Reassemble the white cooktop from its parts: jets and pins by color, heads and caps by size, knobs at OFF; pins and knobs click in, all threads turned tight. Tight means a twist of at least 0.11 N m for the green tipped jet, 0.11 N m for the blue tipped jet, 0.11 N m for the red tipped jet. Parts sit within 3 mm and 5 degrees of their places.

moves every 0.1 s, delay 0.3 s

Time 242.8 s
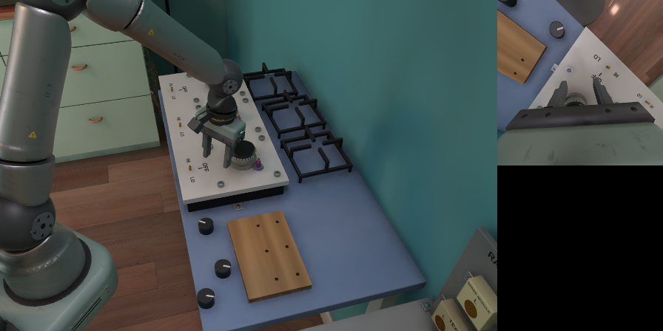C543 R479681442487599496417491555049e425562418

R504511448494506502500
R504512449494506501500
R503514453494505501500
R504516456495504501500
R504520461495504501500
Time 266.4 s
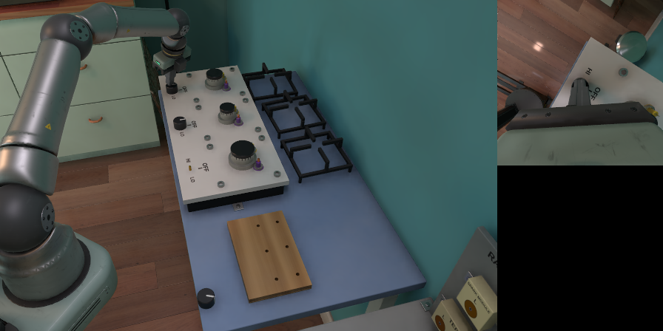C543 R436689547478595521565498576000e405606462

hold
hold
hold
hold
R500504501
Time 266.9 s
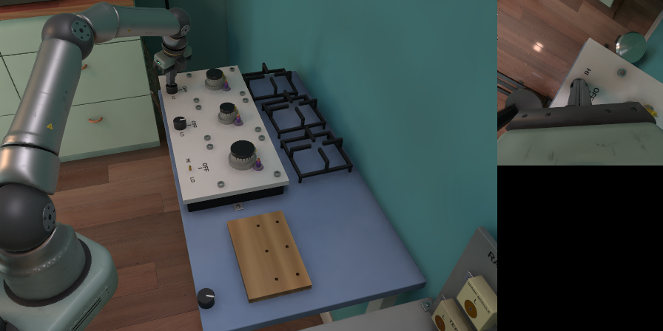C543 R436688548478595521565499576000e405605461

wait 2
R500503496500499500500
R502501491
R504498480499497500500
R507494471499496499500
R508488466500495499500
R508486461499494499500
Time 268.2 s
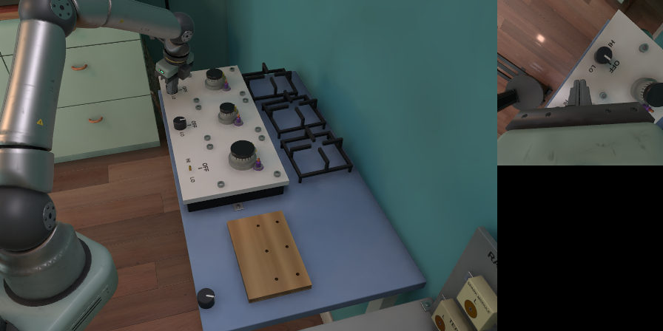C543 R442681520477596516553498585000e403585450

R511501453499493499529
R511504451499493500500
R512506449499492500500
R512508448499492499500
R511508448499492499500
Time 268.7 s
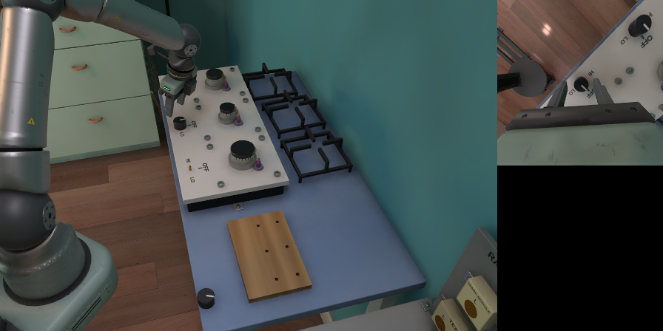C543 R447681496476596513542498591049e405573439

R511507449499492500500
R512507449499492500500e510492487
R512508449499492500500e510494488
R511508450499492500500e512494488
R512508449499492500500e514494488
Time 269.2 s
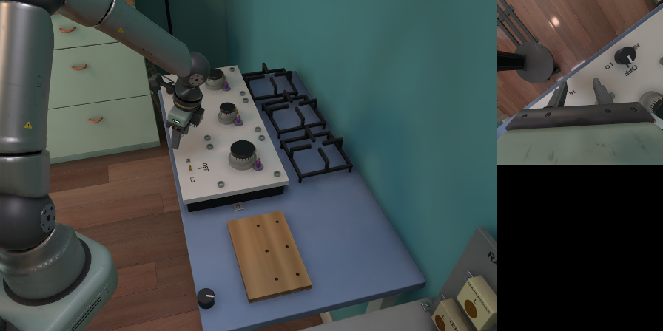C543 R454685467475596508527499596049e411566430

R512507448499492500500e515495489
R512507449499492500500e515497489
R512508449499491500500e517498490
R511508449500492501500e518499490
R511507448500492501500
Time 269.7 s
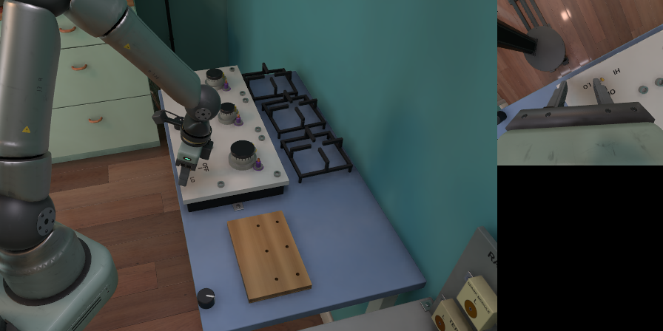C543 R460689438474596503511500599049e419563423

R512507449499492500500
R512507450499492500500
R511508453499493500500
R509507457499494501500
R508507462499494501500
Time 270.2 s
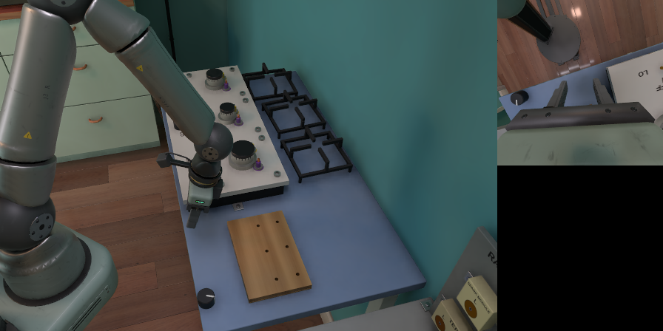C543 R466693409473596499495500600049e430563416

R508507466500494500500
R507506470500495500500
R506506472499496500500
R506507474499496500500
R506506474500496501500
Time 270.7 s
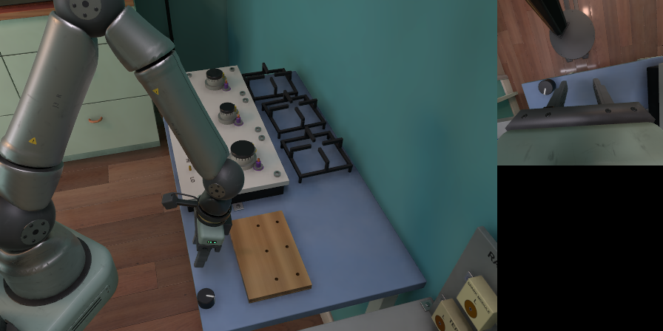C543 R471697388472596496484500599049e441566411

R506506474500496501500
R506506476499496500500e514507496
R504504483499497500500e509505498
R502502490e506503498
R501501495e503501499
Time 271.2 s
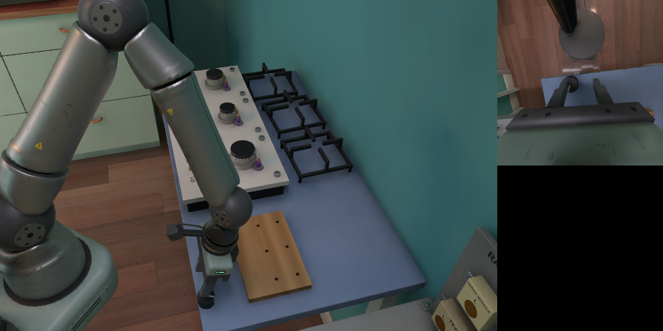C543 R474701374471596493476500597049e450569407

hold
hold
R500506500
R500513499
R500515499
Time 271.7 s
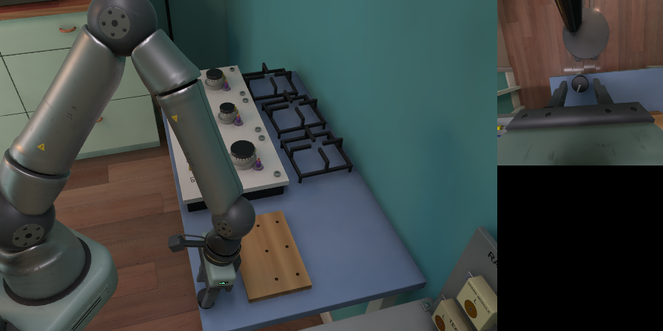C543 R474701371471595492475501597049e452570407

R500513500
R500507500
R500502500
hold
R500500500500500500460
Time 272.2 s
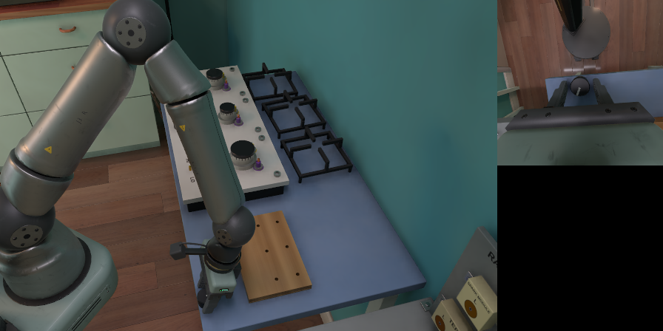C543 R474708371471595492475501597049e457574407

R500500500500500500460
R500500500500500500464
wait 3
R500496500
R499492503500499500500
R497489518501497500500
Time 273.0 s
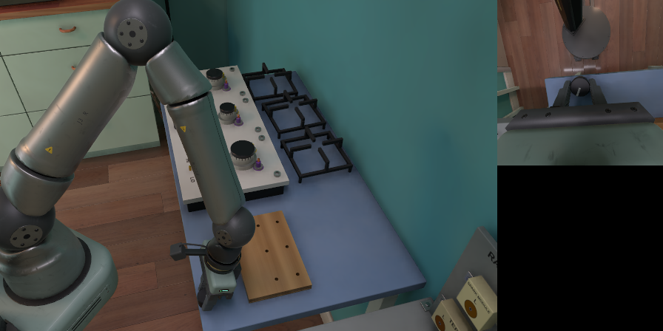C543 R474708371471595492475501597035e457574407

R494487534500495500500
R492486542500494500500
R492486543500494500500
R492486544500494500500
R491486547500494500500e469492514
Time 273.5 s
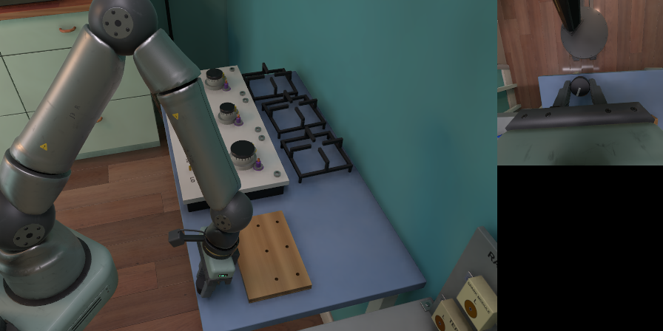C543 R473702381472596491470501595035e446569412

R491486549501494500500e470494514
R491487550501493500500e473495511
R491487550500493500500
R491487550500493500500
R491488549500494501500
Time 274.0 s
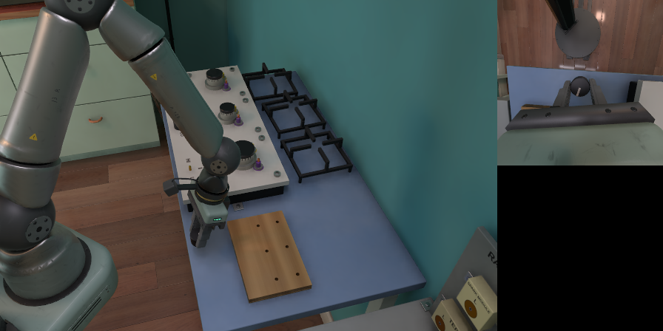C543 R467694410474596487457500590035e429565420

R491488548500494501500
R492491545501494500500
R493494540501494500500
R494497534500495501500
R495500530500496500500
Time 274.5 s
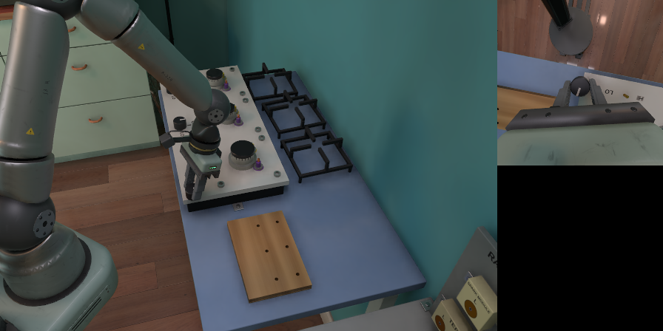C543 R463687435475596484447501585035e419565425

R495504525500497500500
R496505521500497500500
R498504515
R498502509
hold
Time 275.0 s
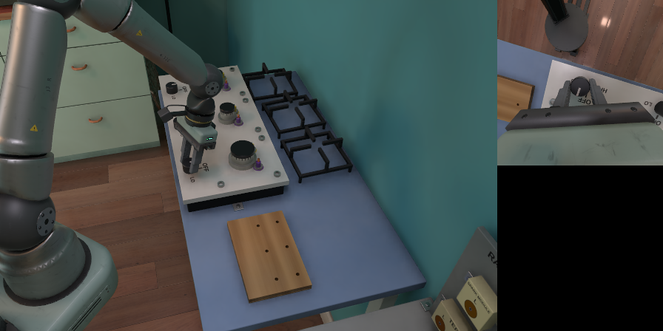C543 R460687452476595482440501580035e417569431

hold
hold
hold
hold
hold
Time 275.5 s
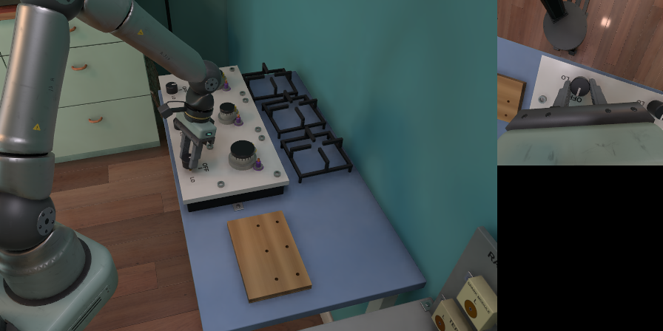C543 R459688455477595482439501580035e417569432

hold
R501502500500499500500
R501505500500498500500
R500506500
R500505500
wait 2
R499502500
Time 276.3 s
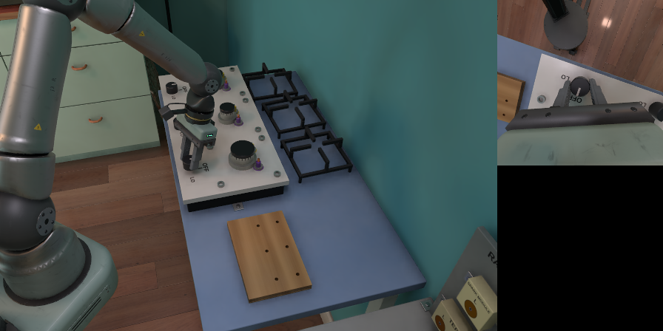C543 R460689455477595481438500579035e418570433

R499500499
hold
hold
R500502500
R500504500
hold
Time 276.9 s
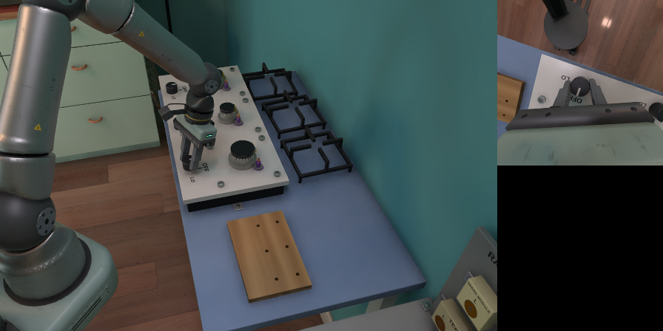C543 R459690455477595481438501579035e418570433

hold
hold
R500505500
R500509500e500506507
R500507500
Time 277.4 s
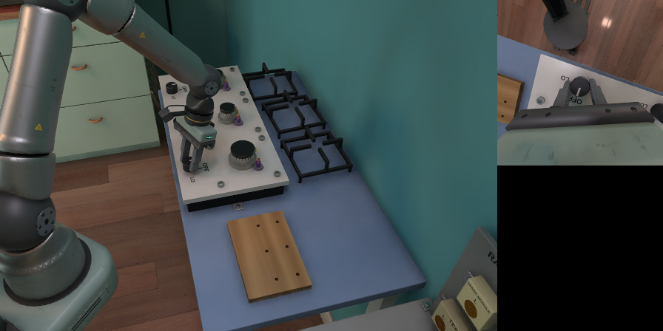C543 R459691455477595481438500579035e418571433

hold
hold
R500502500500500500512
hold
hold
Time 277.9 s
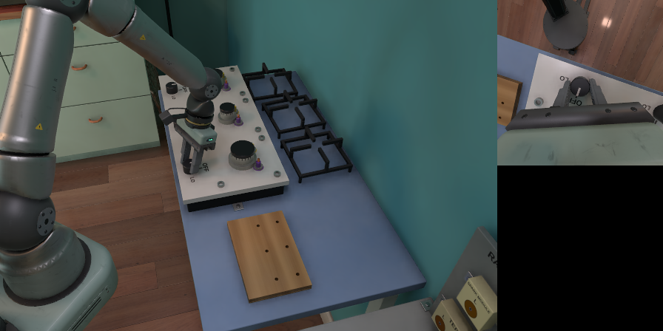C543 R459693455477595481438500579035e418572435

R500500500
R499497500
R498490499
R498486498
R498487498
R498491499
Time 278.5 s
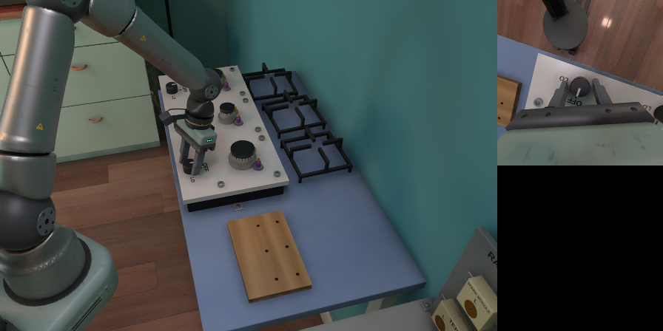C543 R459692455477595481438500579047e417571434

hold
hold
R500501500500500500460
R500501500500500500460
R500500500500500500471
